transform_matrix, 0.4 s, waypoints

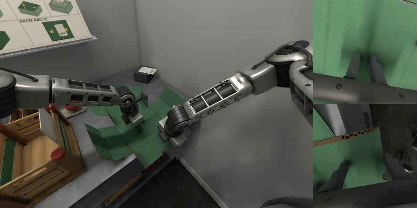R 366 -110 11, 19 9 -98, -88 -43 -21, 75. L 465 7 16, 6 -12 -99, -89 -46 0, 20. Base. Head -11 45. Camera 119 -16 498, 70 -14 -70, -20 -98 0
right matrix: 0.444 -0.876 0.187 0.366 -0.896 -0.434 0.093 -0.110 0.000 -0.209 -0.978 0.011; gripper: 0.075
left matrix: 0.453 -0.889 0.061 0.465 -0.881 -0.457 -0.123 0.007 0.138 0.002 -0.990 0.016; gripper: 0.020
base: 0.000 0.000 0.000
head: -0.200 0.779

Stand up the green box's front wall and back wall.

right matrix: 0.443 -0.890 0.109 0.376 -0.896 -0.440 0.051 -0.106 0.002 -0.120 -0.993 0.035
left matrix: 0.450 -0.891 0.060 0.465 -0.882 -0.454 -0.125 0.007 0.139 0.004 -0.990 0.011
